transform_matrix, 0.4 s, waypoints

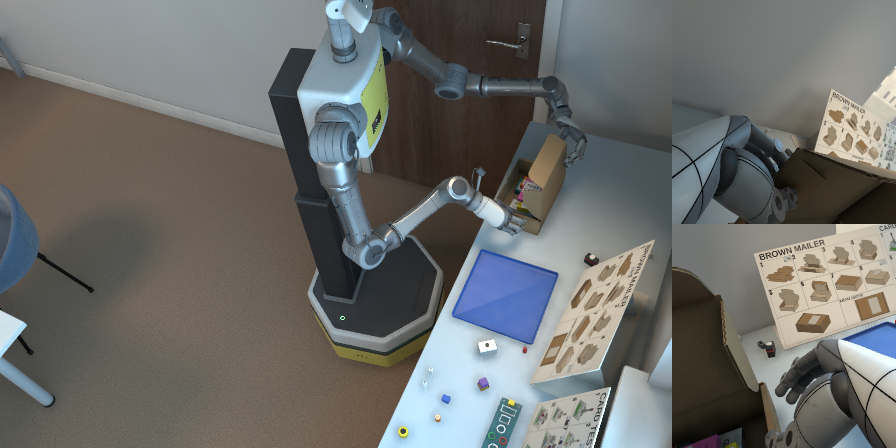R 541 -22 867, 51 51 -69, 69 -72 -2, 39, tips 14 24 133, 25 79 135, 7 79 135, -12 79 131. L 655 167 940, -25 -87 -42, -96 27 1, 2, tips 17 -42 132, 28 -60 134, 7 -62 134, -11 -63 132. Base. Camera 621 -1324 2587, -29 54 -79, 94 29 -15
right matrix: 0.510 0.692 0.512 0.541 0.471 -0.722 0.507 -0.022 0.720 -0.018 -0.694 0.867; gripper: 0.039; thumb: 0.014 0.024 0.133; index: 0.025 0.079 0.135; middle: 0.007 0.079 0.135; ring: -0.012 0.079 0.131
left matrix: -0.104 -0.964 -0.246 0.655 -0.410 0.267 -0.872 0.167 0.906 0.010 -0.423 0.940; gripper: 0.002; thumb: 0.017 -0.042 0.132; index: 0.028 -0.060 0.134; middle: 0.007 -0.062 0.134; ring: -0.011 -0.063 0.132
base: 0.000 0.000 0.000

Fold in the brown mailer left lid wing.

right matrix: 0.509 0.692 0.512 0.541 0.487 -0.722 0.491 -0.020 0.709 -0.001 -0.705 0.854; gripper: 0.058; thumb: 0.011 0.005 0.134
left matrix: -0.143 -0.931 -0.337 0.653 -0.398 0.366 -0.842 0.176 0.906 0.014 -0.422 0.939; thumb: 0.018 -0.042 0.131; index: 0.031 -0.058 0.133; middle: 0.006 -0.061 0.133; ring: -0.011 -0.062 0.132
